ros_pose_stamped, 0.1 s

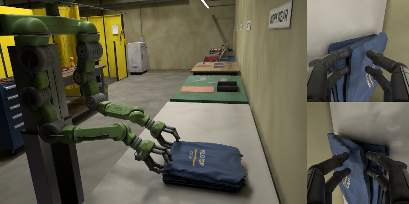R 595 -107 892, 81 4 -58, -58 -2 -81, 30, tips 19 -23 146, 18 23 146, -18 23 146, -18 -23 146. L 584 121 892, 82 4 -58, 58 2 82, 30, tips 18 23 147, 18 -23 146, -18 -24 147, -18 23 146. Base. Camera 838 -982 1448, -30 91 -28, 95 30 -5
right_pose: {position: {x: 0.5948, y: -0.1074, z: 0.8917}, orientation: {x: -0.642, y: 0.614, z: -0.316, w: 0.332}}
right_gripper: {position: 0.0300}
right_thumb: {thumb_x: 0.0185, thumb_y: -0.0231, thumb_z: 0.1464}
right_index: {index_x: 0.0184, index_y: 0.0230, index_z: 0.1463}
right_middle: {middle_x: -0.0184, middle_y: 0.0233, middle_z: 0.1465}
right_ring: {ring_x: -0.0184, ring_y: -0.0231, ring_z: 0.1463}
left_pose: {position: {x: 0.5842, y: 0.1215, z: 0.8919}, orientation: {x: 0.614, y: 0.641, z: 0.333, w: 0.317}}
left_gripper: {position: 0.0305}
left_thumb: {thumb_x: 0.0182, thumb_y: 0.0233, thumb_z: 0.1466}
left_index: {index_x: 0.0184, index_y: -0.0232, index_z: 0.1465}
left_middle: {middle_x: -0.0184, middle_y: -0.0239, middle_z: 0.1465}
left_ring: {ring_x: -0.0184, ring_y: 0.0231, ring_z: 0.1465}
base: {forward: 0.0000, left: 0.0000, turn_left: 0.000}

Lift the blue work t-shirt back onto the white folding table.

right_pose: {position: {x: 0.5853, y: -0.1080, z: 0.8920}, orientation: {x: -0.642, y: 0.614, z: -0.316, w: 0.332}}
right_gripper: {position: 0.0304}
right_thumb: {thumb_x: 0.0183, thumb_y: -0.0234, thumb_z: 0.1461}
right_index: {index_x: 0.0184, index_y: 0.0237, index_z: 0.1463}
right_middle: {middle_x: -0.0184, middle_y: 0.0235, middle_z: 0.1461}
right_ring: {ring_x: -0.0184, ring_y: -0.0232, ring_z: 0.1462}
left_pose: {position: {x: 0.5754, y: 0.1217, z: 0.8921}, orientation: {x: 0.614, y: 0.641, z: 0.333, w: 0.317}}
left_gripper: {position: 0.0298}
left_index: {index_x: 0.0184, index_y: -0.0231, index_z: 0.1465}
left_middle: {middle_x: -0.0184, middle_y: -0.0234, middle_z: 0.1463}
left_ring: {ring_x: -0.0184, ring_y: 0.0226, ring_z: 0.1462}
base: {forward: 0.0000, left: -0.0002, turn_left: 0.000}
